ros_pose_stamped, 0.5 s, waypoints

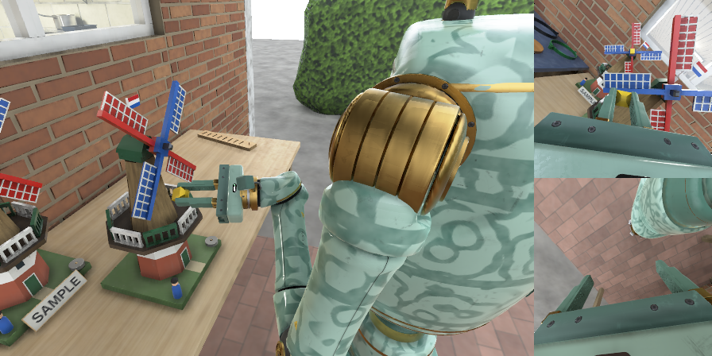R 132 -319 808, -1 1 -100, 0 100 1, 110. L 429 198 1061, 82 57 -1, 49 -71 50, 23. Base. Camera 3 523 1402, 48 -71 -51, -83 -56 -1
right_pose: {position: {x: 0.1322, y: -0.3186, z: 0.8078}, orientation: {x: -0.001, y: -1.000, z: -0.003, w: 0.004}}
right_gripper: {position: 0.1100}
left_pose: {position: {x: 0.4291, y: 0.1977, z: 1.0611}, orientation: {x: -0.599, y: -0.380, z: -0.704, w: 0.026}}
left_gripper: {position: 0.0233}
base: {forward: 0.0000, left: 0.0000, turn_left: 0.000}

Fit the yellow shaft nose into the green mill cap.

right_pose: {position: {x: 0.1321, y: -0.3186, z: 0.8078}, orientation: {x: -0.001, y: -1.000, z: -0.005, w: 0.005}}
left_pose: {position: {x: 0.4670, y: 0.1414, z: 1.1250}, orientation: {x: -0.454, y: -0.423, z: -0.784, w: -0.016}}
left_gripper: {position: 0.0000}
base: {forward: -0.0006, left: -0.0001, turn_left: 0.000}
